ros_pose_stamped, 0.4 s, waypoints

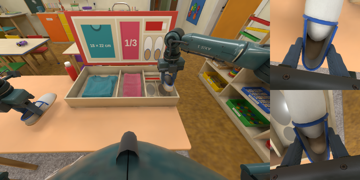R 501 -198 116, -5 -10 -99, -3 -99 10, 43. L 352 408 101, 7 -2 -100, -9 -100 1, 43. Base. Head -3 45. Camera 111 -4 450, 70 -4 -71, -5 -100 0
right_pose: {position: {x: 0.5006, y: -0.1980, z: 0.1163}, orientation: {x: 0.998, y: -0.017, z: -0.024, w: 0.050}}
right_gripper: {position: 0.0434}
left_pose: {position: {x: 0.3523, y: 0.4076, z: 0.1008}, orientation: {x: 0.998, y: -0.043, z: 0.036, w: 0.007}}
left_gripper: {position: 0.0434}
base: {forward: 0.0000, left: 0.0000, turn_left: 0.000}
head: {pan: -0.051, tilt: 0.787}

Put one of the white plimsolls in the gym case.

right_pose: {position: {x: 0.4996, y: -0.1975, z: 0.1078}, orientation: {x: 0.998, y: -0.017, z: -0.024, w: 0.050}}
right_gripper: {position: 0.0335}
left_pose: {position: {x: 0.3522, y: 0.4076, z: 0.1011}, orientation: {x: 0.998, y: -0.044, z: 0.036, w: 0.007}}
left_gripper: {position: 0.0380}
base: {forward: 0.0006, left: 0.0008, turn_left: 0.001}
head: {pan: -0.049, tilt: 0.787}
